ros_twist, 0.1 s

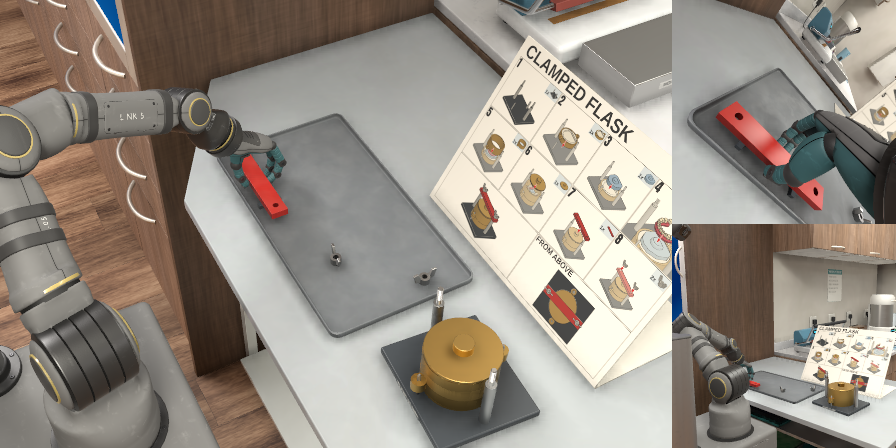R 417 334 24, 0 0 -100, 100 0 0, 28, tips 13 19 105, 17 59 105, 4 59 105. Base. Camera 27 -698 1038, 32 62 -72, 89 -46 0

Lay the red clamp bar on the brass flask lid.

twist: {linear: {x: 0.000, y: 0.000, z: 0.000}, angular: {x: 0.00, y: 0.00, z: 0.00}}
gripper: {position: 0.010}
thumb: {thumb_x: 0.005, thumb_y: 0.071, thumb_z: -0.023}
index: {index_x: 0.000, index_y: -0.030, index_z: -0.013}
middle: {middle_x: 0.000, middle_y: -0.004, middle_z: -0.011}
cmd_vel: {linear: {x: 0.000, y: 0.000}, angular: {z: 0.00}}
